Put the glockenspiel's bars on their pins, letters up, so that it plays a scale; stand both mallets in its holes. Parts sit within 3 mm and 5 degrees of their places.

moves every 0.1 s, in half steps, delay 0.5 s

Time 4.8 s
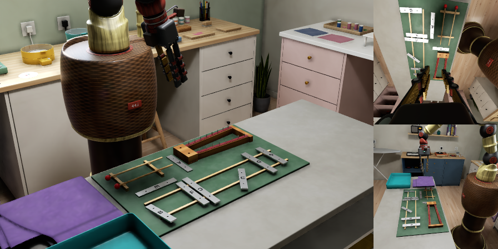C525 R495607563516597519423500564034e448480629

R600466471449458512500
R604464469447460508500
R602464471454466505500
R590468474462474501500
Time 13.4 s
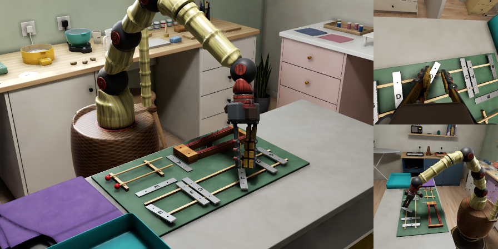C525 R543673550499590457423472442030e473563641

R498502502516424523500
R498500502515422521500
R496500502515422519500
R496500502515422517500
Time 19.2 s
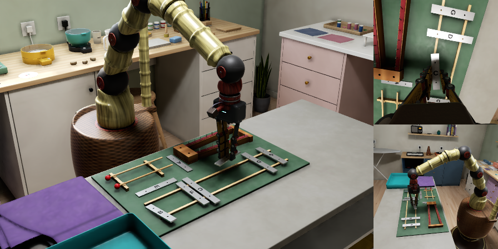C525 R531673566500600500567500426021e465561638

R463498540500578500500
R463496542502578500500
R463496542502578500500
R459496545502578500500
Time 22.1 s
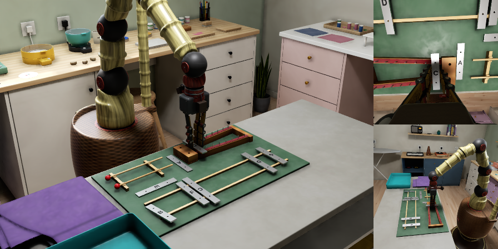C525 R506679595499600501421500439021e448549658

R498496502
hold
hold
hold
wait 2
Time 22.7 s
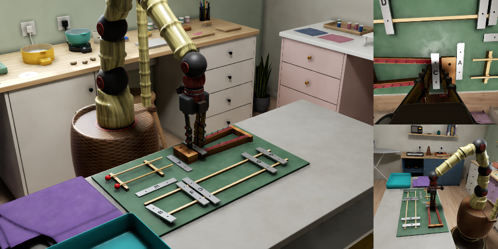C525 R506679595499600501421500439032e448549658

hold
R495484492500500500506
R491474479500500498500
R484468447496500496500
R474474416491498491500
R467484391485498487500
R464492385481498485500
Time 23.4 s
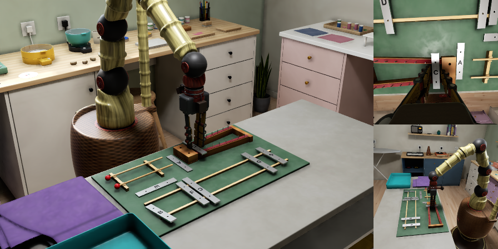C525 R506679595499600502421500439028e448549658

R464496385477498482500
R466496383475496480500
R466496383473496480500
R464496383471498480500
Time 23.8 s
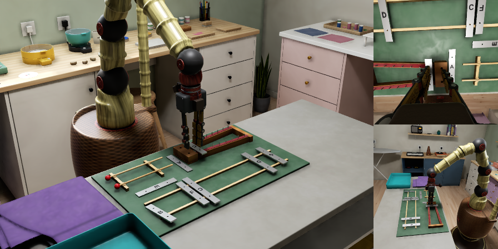C525 R503674586502600499421501439035e446549656

R466496385471498478500
R466496383471498478500
R464496383471498480500
R464496385473498482500
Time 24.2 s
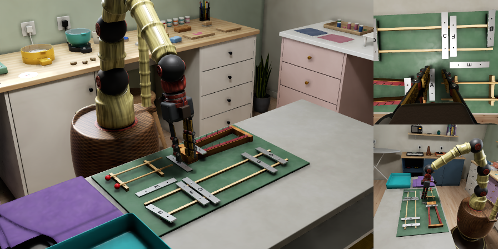C525 R496673560516597484423503437034e442551648

R466498389477498484500
R469500398481498487500
R476506416485500491500
R482508437488500493500
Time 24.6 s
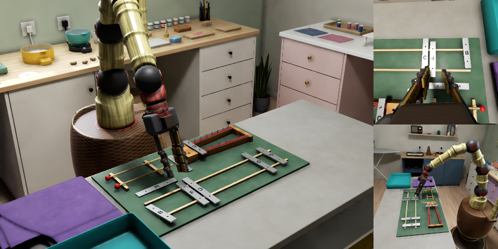C525 R490673536530590468424503435034e438554640

R490510465
R497506486
hold
hold
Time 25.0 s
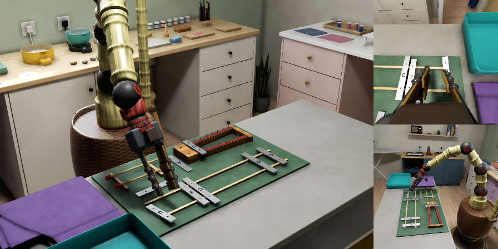C525 R484674517539582458425502434034e436559631

hold
hold
hold
hold
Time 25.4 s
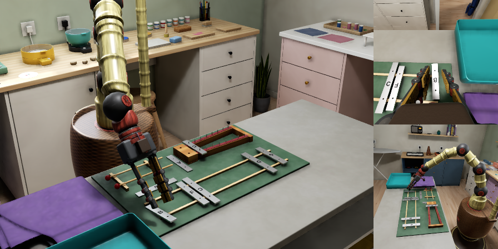C525 R481676507542579454425501433034e435564625

R502498504
R504498506
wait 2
R500496502
hold
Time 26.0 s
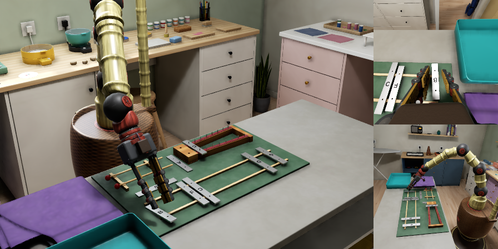C525 R482676507542579454425501434034e435564625

hold
R498492506502504498500
R495488510506510496500
R495488508519528489500
R498494506529546480500
R500500504538560477500
R500500504540564477500
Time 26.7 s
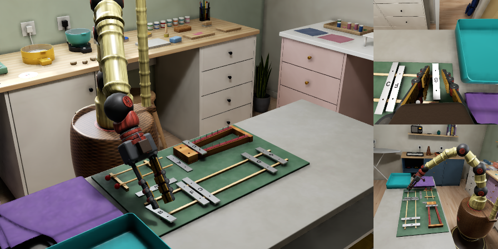C525 R482676508541579454425501434034e435564626

R500496502540566477500
R498498504538568477500
R498498504536568478500
R500498504535570480500
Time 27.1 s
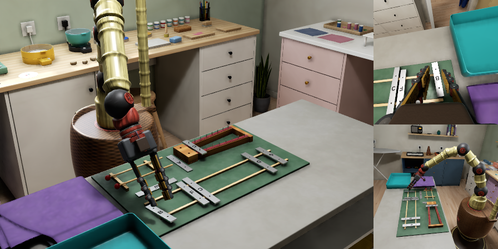C525 R481675509539581456415513449034e435562626

R500498504535570482500
R500498504533572482500
R500498502531572484500
R500496504531572484500
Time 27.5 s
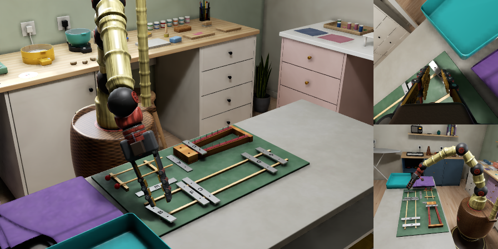C525 R481676509533587463407537503034e437563623

R500498504531574486500
R500498504529574488500
R500498502527576490500
R500498504527576492500
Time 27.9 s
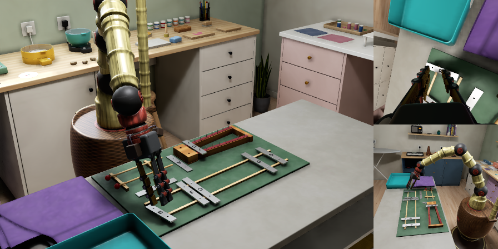C525 R481676509527591469426540554034e439564621

R500498504525576492500
R500496504524576494500
R500498504522576496500
R500498504520576497500
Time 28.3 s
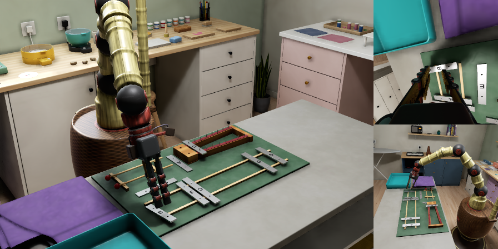C525 R481676509522595476467530590034e441566618

R500500504518576497500
R500496502516572499500
R500498502514558499500
R500502504510542501500
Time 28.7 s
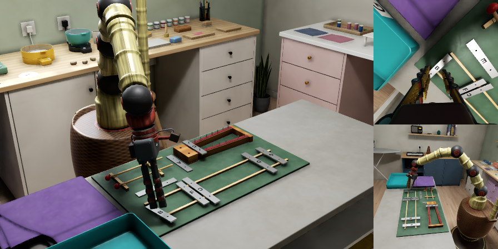C525 R480677510516597483512515598034e443568615

R500506504506522500500
R500506504502508500500
hold
hold
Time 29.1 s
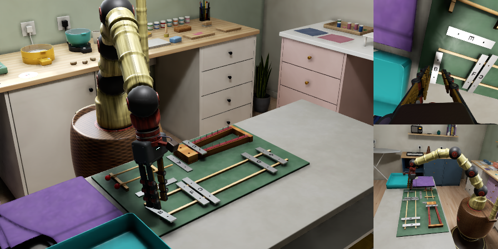C525 R480677510509599490564502577034e445572611

hold
hold
R502506502498500502500
R502518502
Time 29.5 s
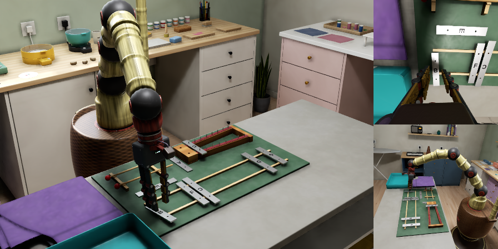C525 R480678510508599493574499567034e446573610

R502526502
R500524502500500502500
R500516502
hold
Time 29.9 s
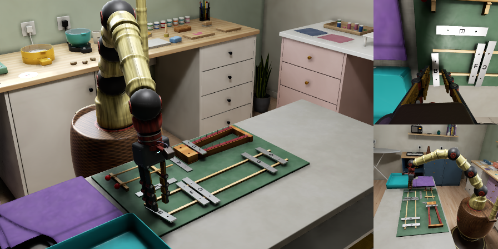C525 R480679510508599492574500567034e446573610

R500500504
R500498504500500500479
hold
hold
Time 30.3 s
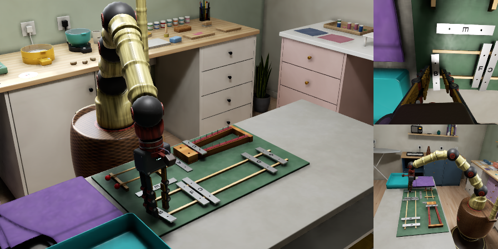C525 R480684510506599492574501567034e447575609

hold
hold
hold
hold
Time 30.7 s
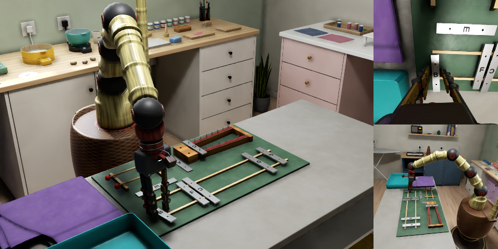C525 R480685510506599492574501567034e447575608

hold
hold
hold
hold
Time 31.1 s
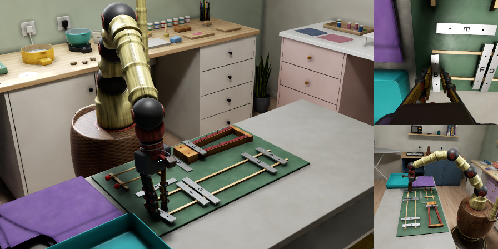C525 R480685510506599492574501567022e447575608

hold
hold
hold
R502482504
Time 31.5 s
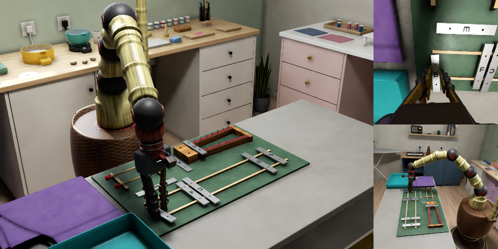C525 R480685510506599492574501567021e447575608

R503464510498498502500
R512444533498478504500
R522436560498456506500
R528448580500436506500
R532468588499426508500
R530490586499420508500
R528496580499420508500
R525496576502420506500
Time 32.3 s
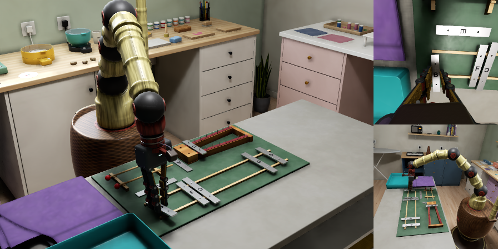C525 R482678514506599492568502574021e447569615

R525496574502420506500
R523496570500420506500
R523496568500420506500
R523496568502420506500
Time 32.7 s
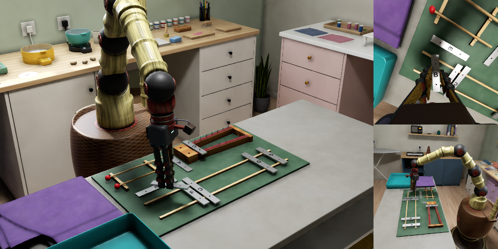C525 R488673530505600492523506597021e448562626

R523498568502420506500
R521498566502418506500
R521496566502418504500
R523496568502420504500
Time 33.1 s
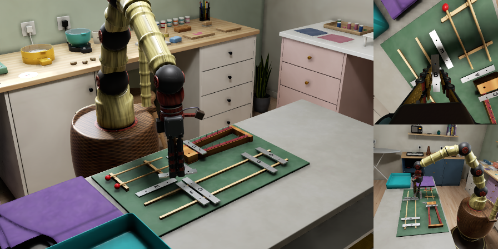C525 R493673544504600494468507594021e448557634

R523496568502420502500
R523498572502420504500
R523496572502420502500
R527496576502420502500
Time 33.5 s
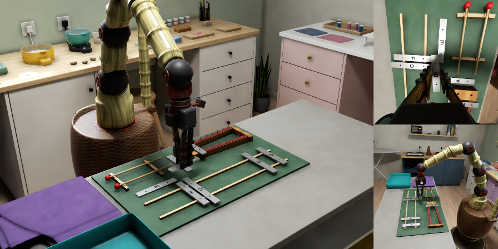C525 R497673558502600497422504562021e449554641

R528496582504420502500
R530500586504422502500
R528502588504428502500
R525506578504446500500
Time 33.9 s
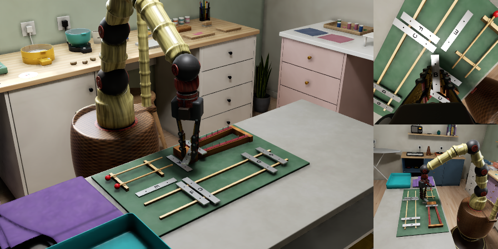C525 R502673571501600498401501512021e449552649

R518510559502464500500
R510510533
R503508514502494498500
hold
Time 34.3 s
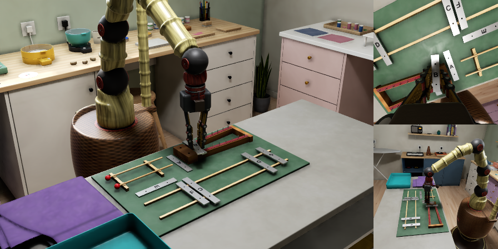C525 R508673586500600499407500464021e449550655

hold
hold
hold
hold
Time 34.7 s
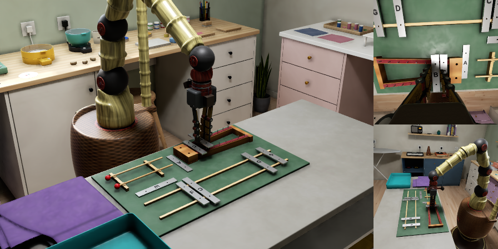C525 R512675598499600500421499439021e449549659

R496496498
hold
hold
R496498500
Re506494494
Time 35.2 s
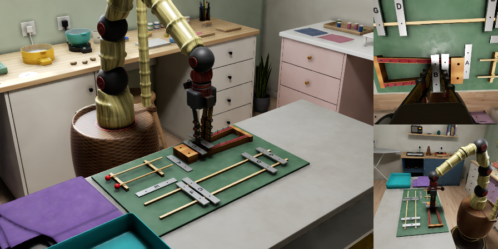C525 R512676599500600501421501439021e449549659

hold
hold
R498498500
R498500502500502500500
R498504502
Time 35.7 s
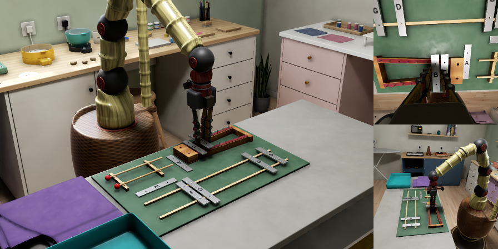C525 R512676598500600501421501439021e449549659

R498506500
R498508500
R498508500
hold
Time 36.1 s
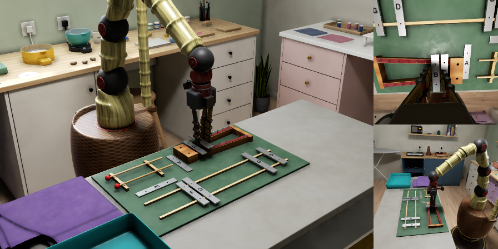C525 R512676598500600501421501439021e449549659

hold
hold
R498496502500500500510
R498498500500500500507
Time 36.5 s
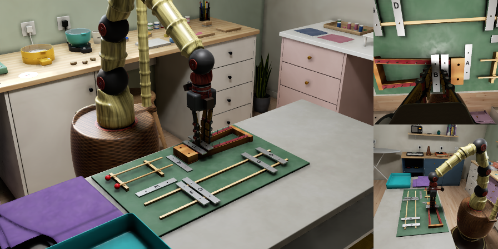C525 R512678598500600501420500439021e450549658

hold
R496496500
hold
hold
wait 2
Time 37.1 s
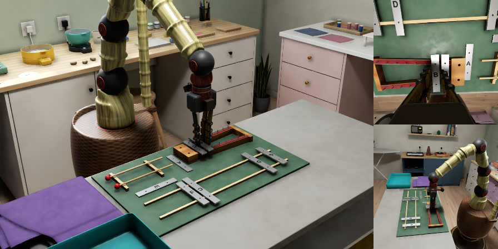C525 R512679598499600501420500439021e450549658

R492486495500500500540
R485476489500502500540
R472470474498520500540
R461476461498540500540
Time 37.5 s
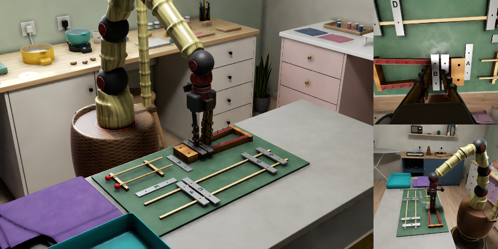C525 R512678598499600501420500439028e450549658

R459484459500560500540
R464492465500570500540
R470496472500576500540
R472498474500576500540
R472498476500576500540
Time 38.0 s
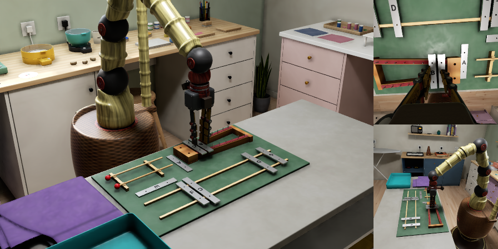C525 R508675595499600501416500446035e447548658

R472502476500576502540
R472506476498576502540
R474512476498576500540
R475518478498574500532
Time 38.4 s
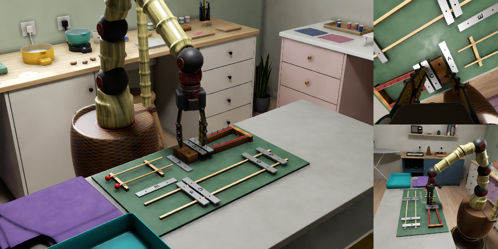C525 R502674589500600501401500485065e446548657

R477526480500568500500
R483534485500552500500
R489536491500534500500
R494526498
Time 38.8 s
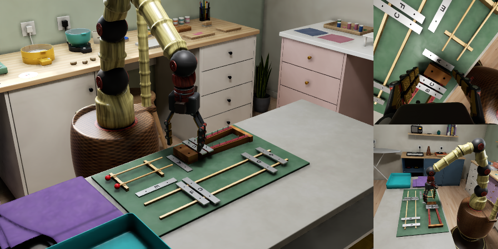C525 R497675583500600501410499544104e445549654

R498512500498504500500
R498502502
hold
hold
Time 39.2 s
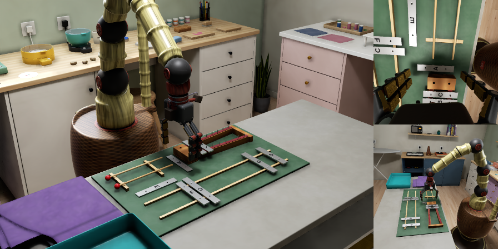C525 R493681579500600501436499577132e446551649

hold
R498508500
R500518500
R498526502
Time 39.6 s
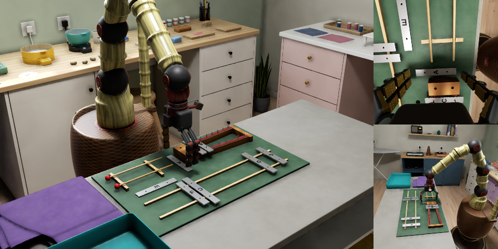C525 R493684579500600500440499580132e447552649

R498524502
R498516502
R500506500
hold
hold
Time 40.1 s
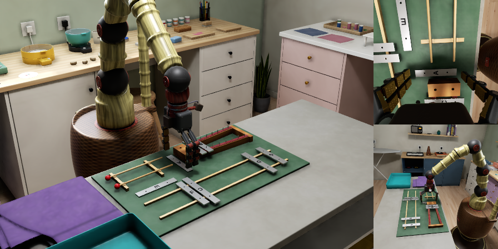C525 R493686579500600500439500580132e447552648

R498496502500500500482
hold
R498498500
R498498500
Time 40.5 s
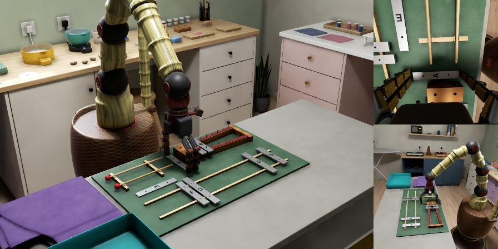C525 R493690579500600500439499580132e449553646

hold
hold
hold
hold
hold
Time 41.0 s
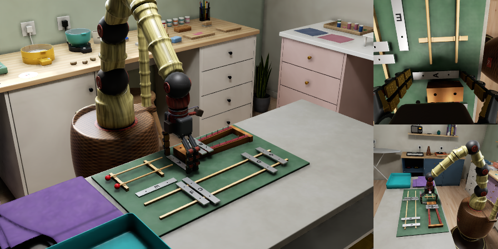C525 R493690579500600500439499580127e449553646

hold
hold
hold
R498490502
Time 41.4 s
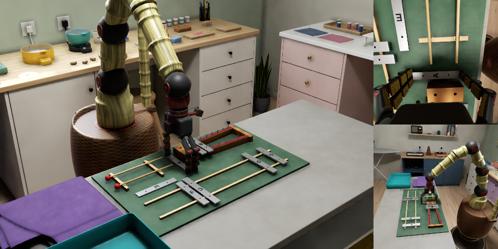C525 R493690579499600500439499580123e449554646

R498478502
R504456506
R511442513
R528438530500500498500
R545448549
R560468564502500498500
R567486571
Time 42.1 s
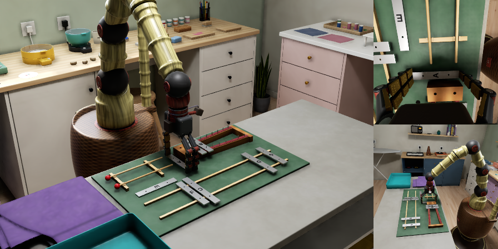C525 R493689579500600500439499580123e448553647

R567498571
R564502567502498496500
R550506554
R535510541
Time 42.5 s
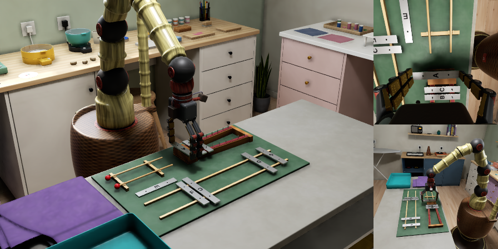C525 R498678584500600500439500580123e446550654

R519512521
R507508509
R498504502
Re511498491
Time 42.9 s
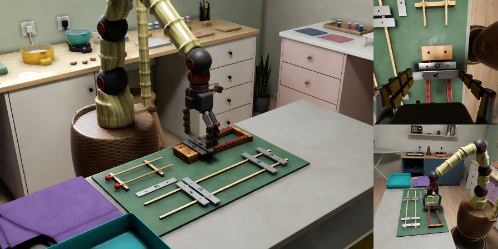C525 R512677598500600500439500579123e449549659

hold
R498496500
hold
hold
